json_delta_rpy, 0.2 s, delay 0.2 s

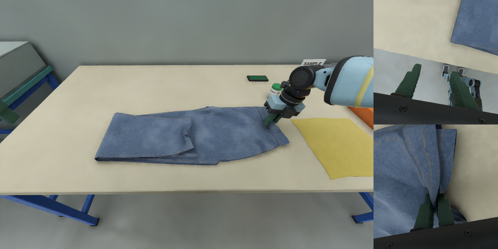R 601 -331 21, 0 14 -99, 0 -99 -14, 9. L 399 365 264, 9 0 -100, 0 -100 0, 50. Base. Head 0 48. Camera 204 0 457, 67 0 -74, 0 -100 0

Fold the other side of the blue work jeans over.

{"right": {"position": {"x": -0.3, "y": 0.3, "z": 10.2}, "grip": 0.05}}
